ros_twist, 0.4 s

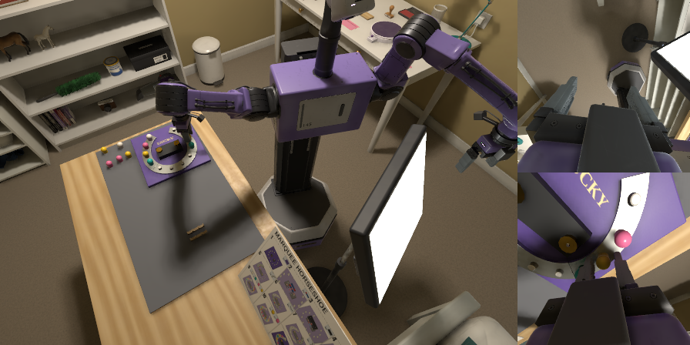R -113 -533 54, 0 -1 -100, -98 21 0, 38. L 438 391 306, 0 0 -100, 0 -100 0, 94. Base. Camera 834 -356 1060, -56 8 -83, 19 98 -3

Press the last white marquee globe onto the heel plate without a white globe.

right_twist: {linear: {x: 0.005, y: -0.019, z: 0.078}, angular: {x: 0.00, y: 0.00, z: 0.00}}
right_gripper: {position: 0.038}
left_twist: {linear: {x: 0.000, y: 0.000, z: 0.000}, angular: {x: 0.00, y: 0.00, z: 0.00}}
left_gripper: {position: 0.094}
cmd_vel: {linear: {x: 0.000, y: 0.000}, angular: {z: 0.000}}
